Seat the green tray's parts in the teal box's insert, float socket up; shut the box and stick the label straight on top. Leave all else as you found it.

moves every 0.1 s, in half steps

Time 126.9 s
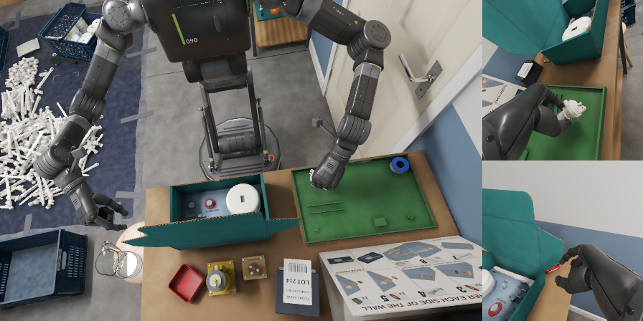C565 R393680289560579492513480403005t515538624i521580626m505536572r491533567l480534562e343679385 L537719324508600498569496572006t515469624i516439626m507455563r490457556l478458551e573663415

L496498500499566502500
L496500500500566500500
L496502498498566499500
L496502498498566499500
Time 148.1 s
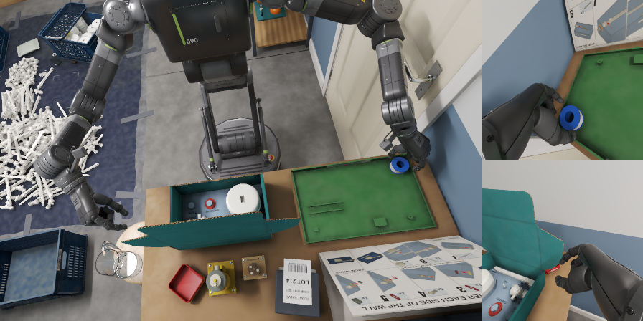C565 R393680289560579492514480403005t515538624i521580626m505536572r491533567l480534562e343680385 L605721340499600500417500556042t515493624i515414626m506457574r490460566l478461560e581654431

hold
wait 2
L496496500
hold
hold
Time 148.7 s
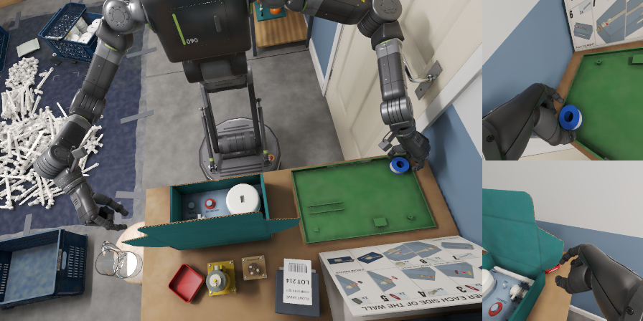C565 R393680289560579492514480403005t515538624i521580626m505536572r491533567l480534562e343680385 L604721340500600500417500556042t515493624i515414626m506457574r490460566l478461560e581654431

hold
L499512502
L499524502501500498500
L497532501
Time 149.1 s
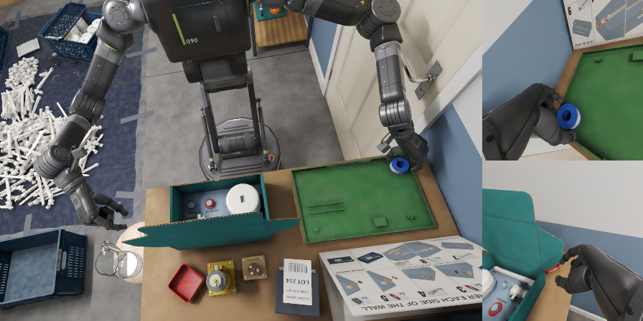C565 R393680289560579492514480403005t515538624i521580626m505536572r491533567l480534562e343680385 L604724340500600500417500556042t515493624i515414626m506457574r490460566l478461560e581655431

L497524501
L499516502
L499504502500500500500
Lt499501500
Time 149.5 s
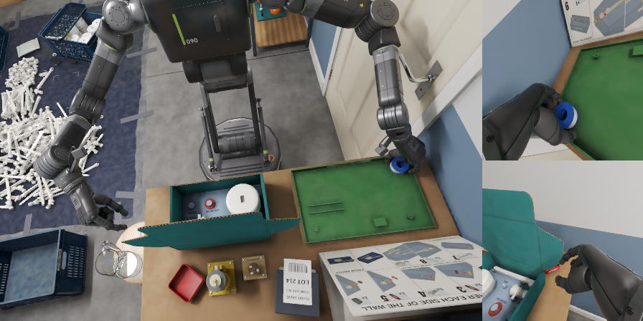C565 R393680289560579492513480403005t515538624i521580626m505536572r491533567l480534562e343680385 L604727339500600500417500556042t516492624i515414626m506457574r490460566l478461560e580657430

hold
Lt498501500
Lt499495500i500504500
hold
Li500504500
L499496502t500497500i500505500
L499496502t500497500
Lt500497500i500505500
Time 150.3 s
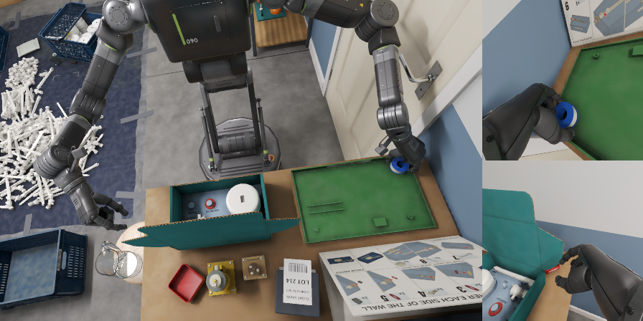C565 R393680289560579492514480403005t515538624i521580626m505536572r491533567l480534562e343680385 L604727340500600500417500556034t515487624i515419626m506457574r490460566l478461560e580657430

Lt500496500r500500499
Lt501491499i501509499m500500497r500500497l501500498
Lt501485498i501513498
Lt501486498i501513498m500500497r500500497l501500497
Lt501484498i501515498m500500497r500500497
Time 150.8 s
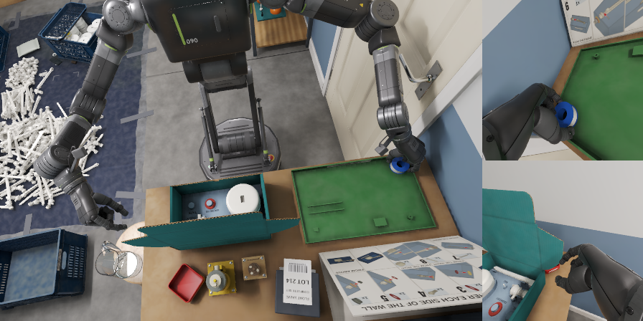C565 R393680289560579492514480403005t515538624i521580626m505536572r491533567l480534562e343680385 L604727340500600500417500556032t515486624i515421625m506457571r490460563l479461557e580657430

Lm500500497l501500497
Lm500500497r500500497
Lm500500497l500500498
Lm500500497r500499497l500500498
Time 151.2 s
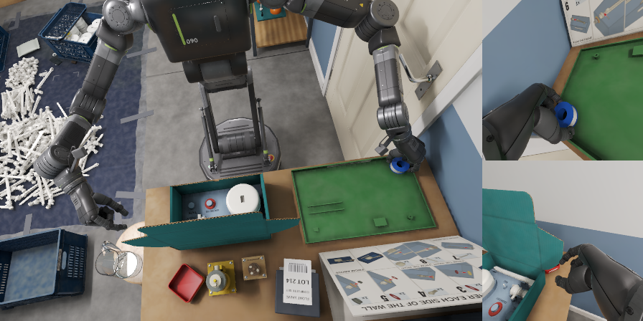C565 R393680289560579492514480403005t515538624i521580626m505536572r491533567l480534562e343680385 L604727340500600500417500556032t515486624i515421625m506456567r490460560l479461554e580657430

hold
Lm500500497r500499497l500499498
hold
hold
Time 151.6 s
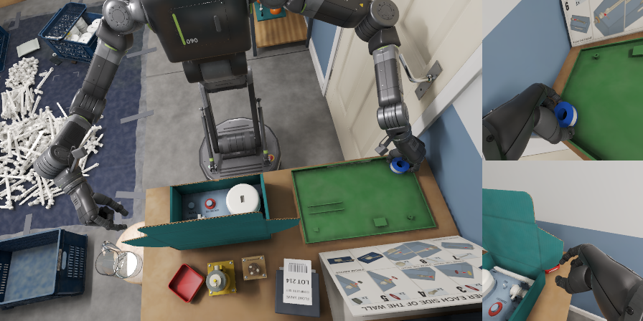C565 R393680289560579492514480403005t515538624i521580626m505536572r491533567l480534562e343680385 L604727340500600500417500556032t515486624i515421625m506456564r490459557l478460552e580657430

L495476502t500485498m500499499r500499499l500499499
L487454500500502500500
L460446497500508500500
L426456493500516500500t501485498m500499499r500499499l500499499
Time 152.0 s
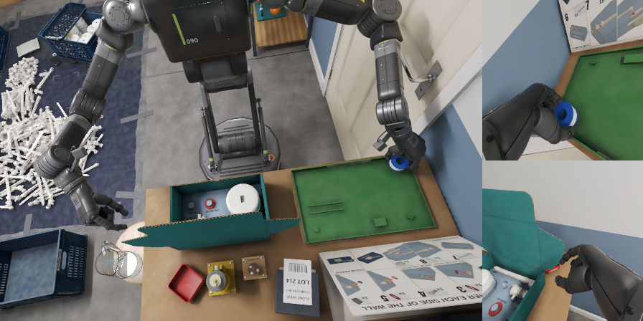C565 R393680289560579492514480403005t515538624i521580626m505536572r491533567l480534562e343680385 L599720339500600500419500559032t515485624i515421625m506455563r490458556l478459551e581654431

L399466489500520500500
L389468487500522500500e500496491
L381470485502524501500
L383470486502524501500
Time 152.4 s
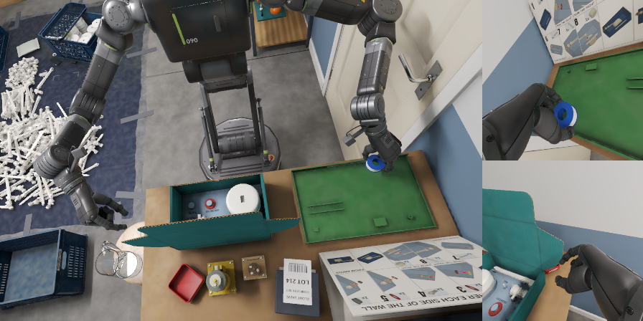C565 R393680289560579492514480403005t515538624i521580626m505536572r491533567l480534562e343680385 L577713336500600500430500571033t515485624i515421625m506455562r490457556l478458551e581654430

L382472488500524500500
L385472487500524500500
L382472488500524500500
L382472488501524503500
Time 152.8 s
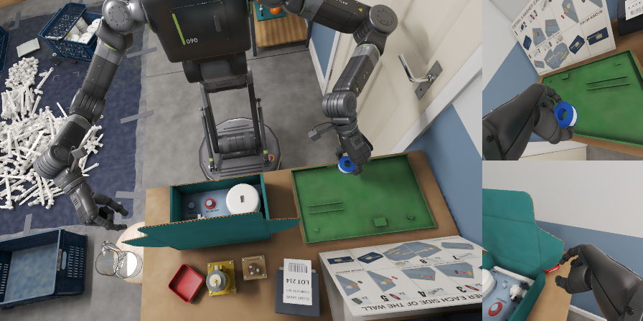C565 R393680289560579492513480403005t515538624i521580626m505536572r491533567l480534562e343680385 L553708334501600500442500582033t515485624i515421625m506455562r490457556l478458551e578658425

L383472486499524502500e477524450
L383474486500524500500
L382476483500524500500
L382480483502524501500
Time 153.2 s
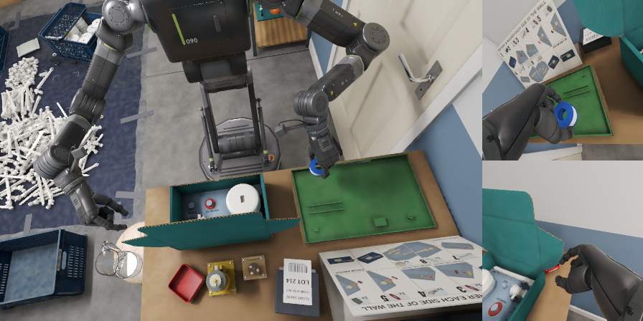C565 R393680289560579492513480403005t515538624i521580626m505536572r491533567l480534562e343680385 L530703330500600500457500590033t515485624i515421625m506455562r490457556l478458551e573664414

L383486482500524500500
L384490480500524500500
L385494478499524502500e443522432
L383496477499524502500e439516430
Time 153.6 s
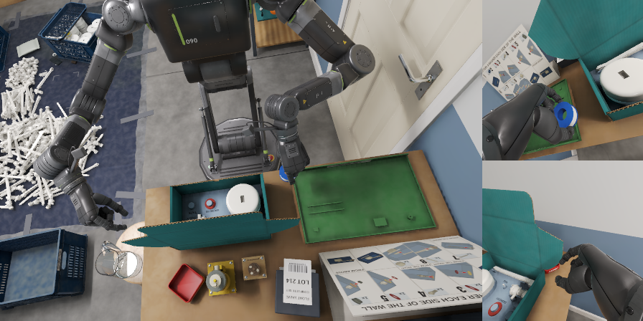C565 R393680289560579492513480403005t515538624i521580626m505536572r491533567l480534562e343680385 L506702326500600500473500596033t515485624i515421625m506455562r490457556l478458551e562670400

L385498478500524500500
L385498478500524500500
L383498477499524502500
L385498478499524502500
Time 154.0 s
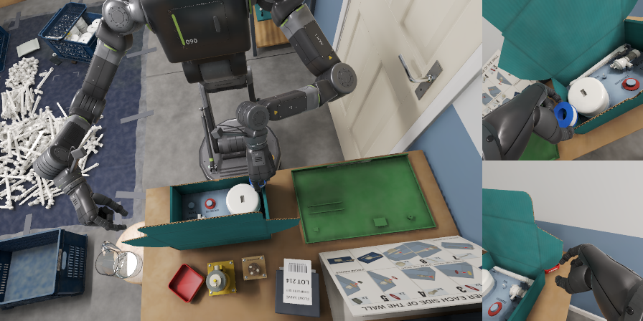C565 R392680289560579492513480403005t515538624i521580626m505536572r491533567l480534562e343680385 L482702321500600501489500599033t515485624i515421625m506455562r490457556l478458551e547673387

L385498478499524502500e423500447
L386496476500524500500
L386498476500524500500
L385498478497526501500
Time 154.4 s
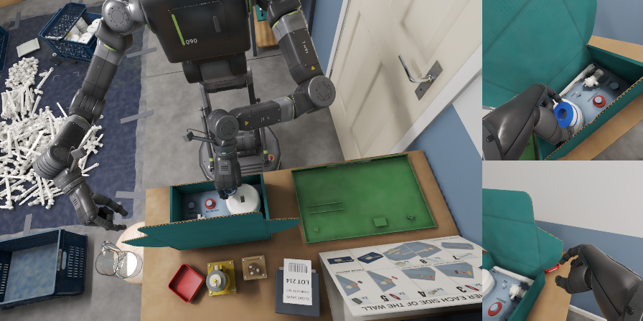C565 R392680289560579492513480403005t515538624i521580626m505536572r491533567l480534562e343680385 L459702316501600501506499600033t515485624i515421625m506455562r490457556l478458551e531673377

L385500478497524501500
L387504477499524502500e413486469
L394522476499522502500e416488477
L405538476497520501500
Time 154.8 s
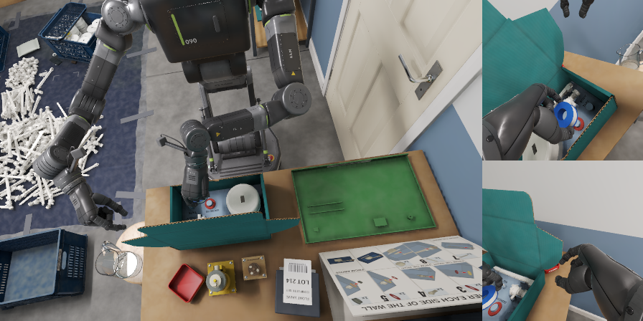C565 R392680289560579492513480403005t515538624i521580626m505536572r491533567l480534562e343680385 L436705311501600501522499597033t515485624i515421625m506455562r490457556l478458551e513671371

L424554483499516502500
L444560488499512502500e452504500
L472562494e477498498
L493556497497502501500e495496498
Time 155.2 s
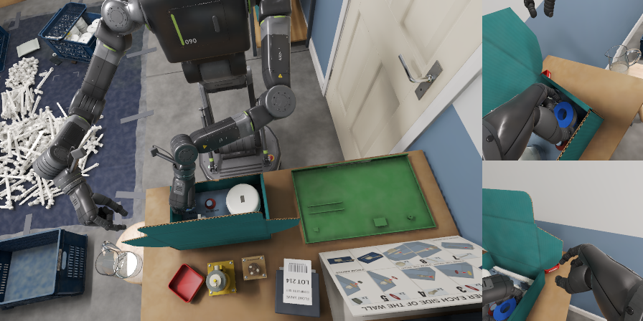C565 R392680289560579492513480403005t515538624i521580626m505536572r491533567l480534562e343680385 L425717309501600500529499596033t515485624i515421625m506455562r490457556l478458551e503671370

L504536502e503498499
L505514502
hold
hold
hold
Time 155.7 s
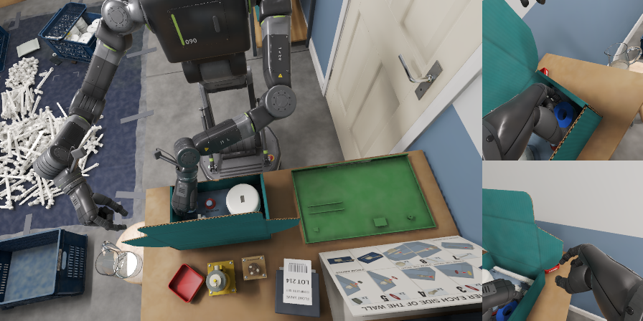C565 R392680289560579492513480403005t515538624i521580626m505536572r491533567l480534562e343680385 L426721308500600500530500596033t515485624i515421625m506455562r490457556l478458551e503671370

hold
hold
L505496502
hold
hold
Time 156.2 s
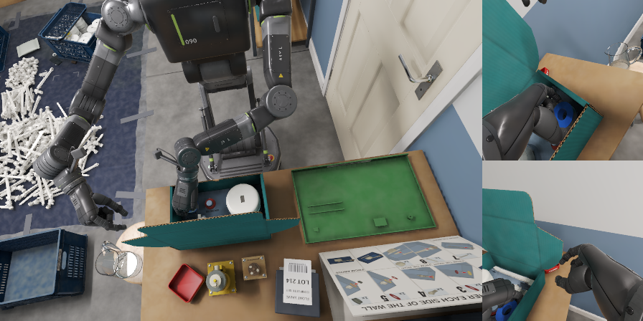C565 R392680289560579492513480403005t515538624i521580626m505536572r491533567l480534562e343680385 L426720308500600500529500596033t515485624i515421625m506455562r490457556l478458551e504671370

hold
L501498503
L501502503
L502506505
L501508507
L502506505
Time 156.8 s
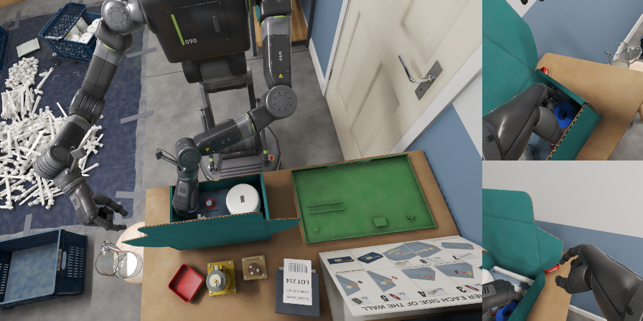C565 R392680289560579492513480403005t515538624i521580626m505536572r491533567l480534562e343680385 L426722309500600500529500596032t515485624i515421625m506455562r490457556l478458551e504671370

L502508505
L502508505
L502508505
L503508503
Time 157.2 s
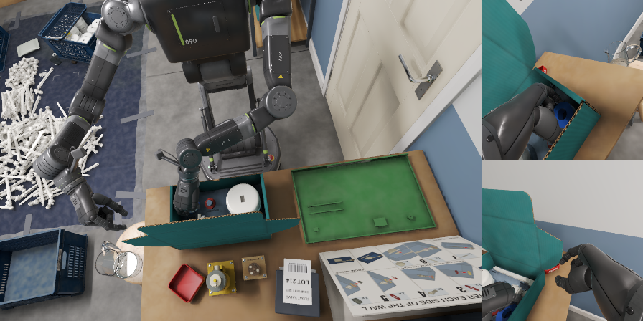C565 R392680289560579492513480403005t515538624i521580626m505536572r491533567l480534562e343680385 L426724309500600500530500596032t515485624i515421625m506455562r490457556l478458551e504672371

L504508502
L502508501
L501508503
L501508503e500494496
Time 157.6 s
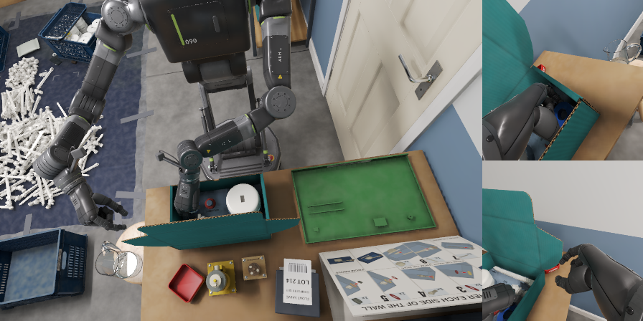C565 R392680289560579492513480403005t515538624i521580626m505536572r491533567l480534562e343680385 L426726309500600500529500596033t515486624i515421625m506455562r490457556l478458551e503673371

Le501490494
hold
hold
hold
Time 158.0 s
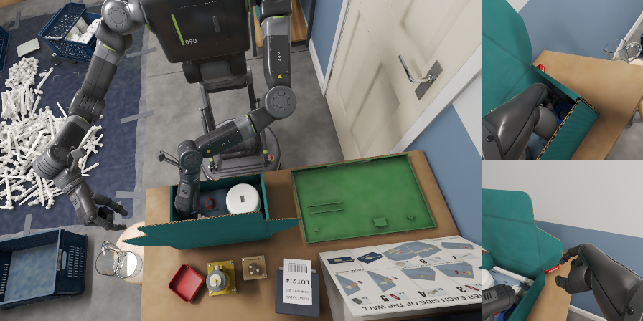C565 R392680289560579492513480403005t515538624i521580626m505536572r491533567l480534562e343680385 L426727309500600500530500596033t515486624i515421625m506455562r490457556l478458551e504672370

Lt501488499i500511499
Lt500496500i500504500
Lt500501500i500499500
Lt500501500i501499500
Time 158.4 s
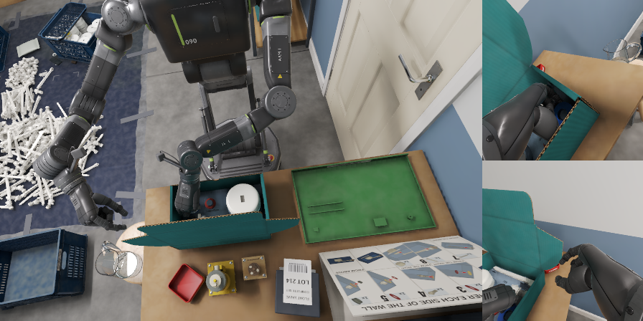C565 R392680289560579492513480403005t515538624i521580626m505536572r491533567l480534562e343680385 L426727309500600500529500596035t515487625i515419626m506455562r490457556l478458551e504672370

Lt500502500i500498500
Lt500502500i500498500
Lt500503500i500498500
hold
hold
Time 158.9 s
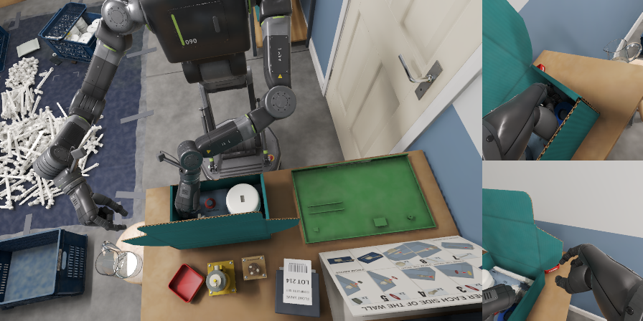C565 R392680289560579492513480403005t515538624i521580626m505536572r491533567l480534562e343680385 L426727309500600500529500596039t515490625i515417626m506455562r490457556l478458551e504672370

hold
L501494503
L501476503
L501450503t500501499
L503424503
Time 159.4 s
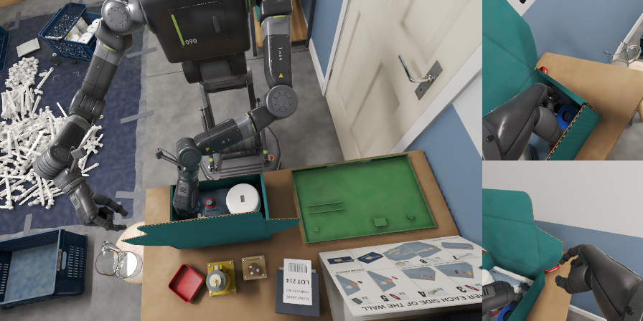C565 R392680289560579492513480403005t515538624i521580626m505536572r491533567l480534562e343680385 L426721309500600500530500596039t515490624i515417626m506455562r490457556l478458551e504671370

L505408502
L518404504m500501503r500501502l501501502
L535408505t500499501m500502507r500501503l500501503e533460485
L556416508m500502508r500502508l501502506e553460489
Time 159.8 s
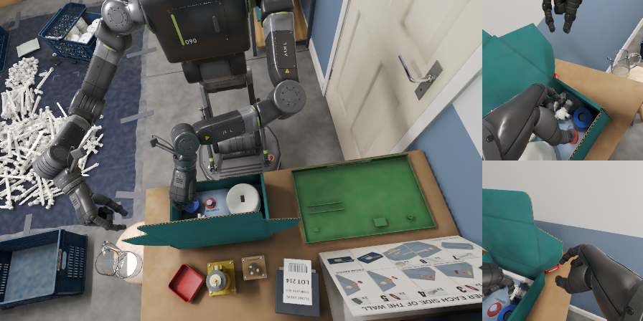C565 R392680289560579492513480403005t515538624i521580626m505536572r491533567l480534562e343680385 L430702310500600500529500596039t515490624i515417626m506456567r490458558l478459553e509664367

L567426508m500501507r500501506l500501504
L547452508m500500505
L520480505r500500502l500500502
Lm500499502r500500502
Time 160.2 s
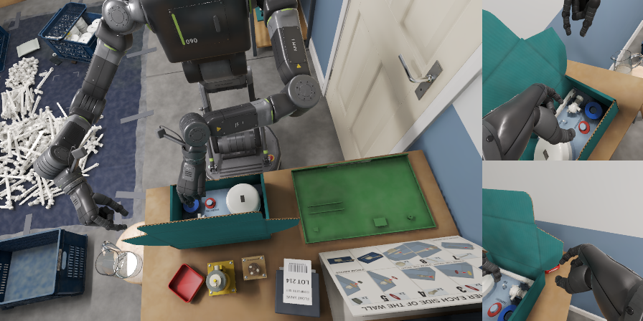C565 R393680289560579492514480403005t515538624i521580626m505536572r491533567l480534562e343680386 L438694311500600500530500596038t515490625i515417626m506457573r490459564l478460557e517659366

hold
Lm500500501r500500502l500500501
hold
Ll501501501
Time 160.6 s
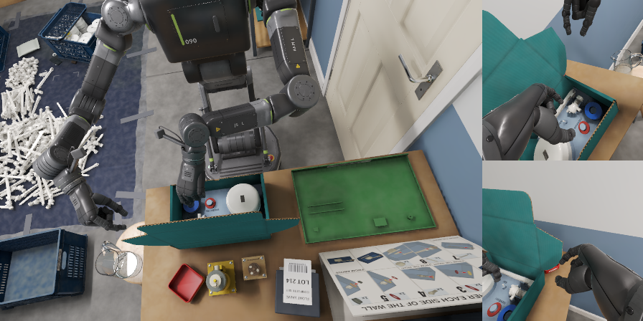C565 R392680289560579492513480403005t515538624i521580626m505536572r491533567l480534562e343680386 L438694311500600500529500596038t515490625i515417626m506457574r490460566l478460558e517659366

Lt500502500i500496500m500500504r500501501l501501501
Lt500509501i502489501m499497521r499502514l501502504
Lt500517499i504485500m498475542r498490539l501500526
Lt500519498i505482498m498451544r496455553l497476547
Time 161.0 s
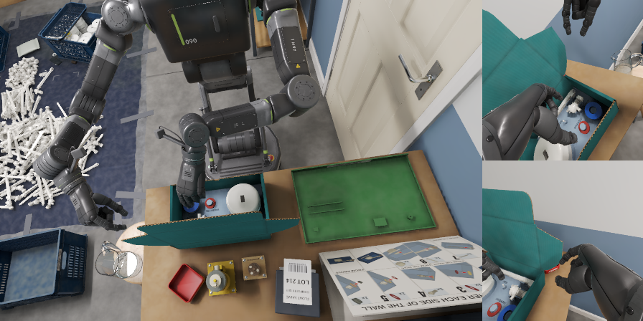C565 R392680289560579492513480403005t515538624i521580626m505536572r491533567l480534562e343680386 L438695311500600500529500596061t515501625i518404626m505446607r489459593l480464574e517659366

Lt500514498m499442529r498439542l492442541
Lm500465511r499448518l492439519
Lm500481501r501473501l496461499
Lm500492499r500487498l500485495
